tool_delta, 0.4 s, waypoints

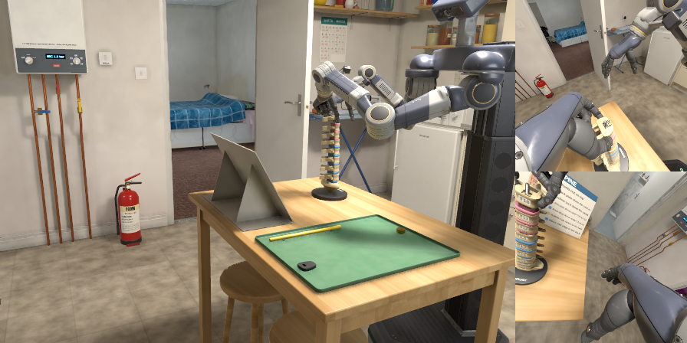R 380 237 1939, 0 100 0, -100 0 -5, 96, tips 15 -12 123, 21 106 124, 4 106 125, -13 107 122, -28 104 102. L 311 203 1712, 45 88 15, 30 1 -95, 20, tips 15 -22 124, 15 -69 125, 7 -45 63, -10 -43 56, -22 -42 51. Base. Camera 1275, 0 25 97, 100 -1 0

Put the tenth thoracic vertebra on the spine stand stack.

R500500500500500500500 L495500510499500500498t500501500i500499500m500500500r500500500l500500500 B500500500
